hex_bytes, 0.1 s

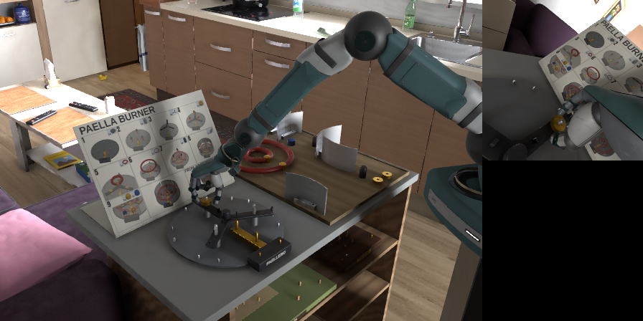R -87 687 1089, 0 100 0, -94 0 33, 19, tips 10 23 124, 19 71 125, 7 44 70. Base. Camera 751, 0 46 89, 100 -1 0

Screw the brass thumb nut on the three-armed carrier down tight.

800800800800800800E9C7EA8257FB8217DD7FB800800800800800800
